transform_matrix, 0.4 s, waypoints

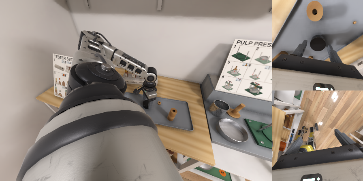R 292 -278 362, 0 0 -100, 0 -100 0, 110. L 285 415 44, -1 0 -100, 6 100 0, 70. Base. Head 68 43. Camera 71 76 516, 27 67 -69, 93 -38 0
right matrix: 1.000 0.000 0.001 0.292 0.000 -1.000 0.001 -0.278 0.001 -0.001 -1.000 0.362; gripper: 0.110
left matrix: -0.998 0.056 -0.007 0.285 0.056 0.998 -0.003 0.415 0.007 -0.004 -1.000 0.044; gripper: 0.070
base: 0.000 0.000 0.000
head: 1.186 0.755

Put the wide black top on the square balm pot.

right matrix: 1.000 0.000 0.000 0.292 0.000 -1.000 0.000 -0.278 0.000 0.000 -1.000 0.362
left matrix: -0.998 0.056 -0.006 0.286 0.056 0.998 -0.003 0.416 0.006 -0.003 -1.000 0.027
head: 1.185 0.755
